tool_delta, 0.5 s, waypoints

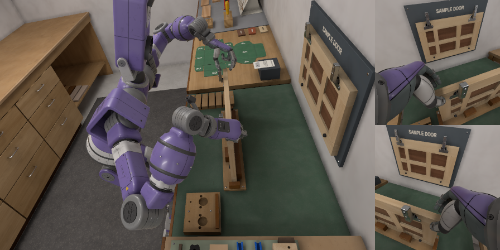R 26 616 599, 2 90 43, 100 1 -7, 33, tips 15 22 124, 23 70 125, 6 71 125, -10 42 59. L 59 615 1027, -3 90 -42, -100 0 8, 33, tips 16 -22 125, 24 -71 125, 7 -71 125, -10 -42 59. Base. Camera 908, -13 67 73, 98 19 0

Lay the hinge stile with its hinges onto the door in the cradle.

R513475436500500500505t500498500i500503500m500502500r500499506 L513526436500500500505t500503500i499497500m499498500r500501506
